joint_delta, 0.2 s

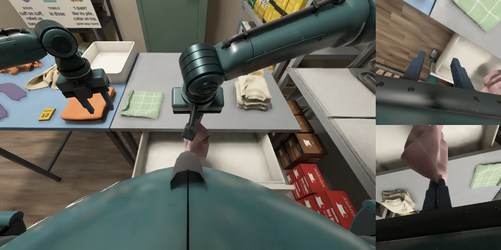R joints 109 18 -106 120 79 -77 -77, 394 -21 1015, 37 0 -93, -1 100 -1, 3. L joints 96 59 -98 106 92 -86 -118, 446 280 990, 0 0 -100, 26 -97 0, 50. Torso joints 427. Base. Head 0 53. Camera 104 0 1347, 61 0 -79, 0 -100 0

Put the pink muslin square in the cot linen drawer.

R475494477507463511523501 B500500500
